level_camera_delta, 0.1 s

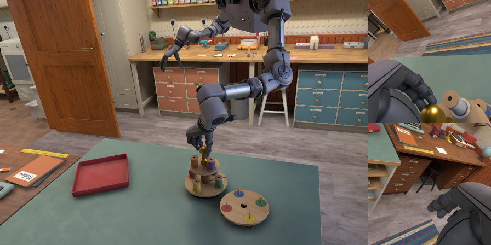R -117 487 1726, 0 100 0, -96 0 -29, 96, tips 15 -12 123, 26 105 124, 5 106 125, -16 106 122, -40 102 103. L 21 580 915, -1 100 -1, 48 -1 -88, 38, tips 15 -20 124, 23 -73 125, 5 -73 125, -11 -40 66, -27 -38 59. Base. Camera 763, -4 45 89, 100 9 0

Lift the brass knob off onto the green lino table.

R500500500500500500500 L500499502501531498501t500500500i500500500m500500500r500500500l500500499 B500500500
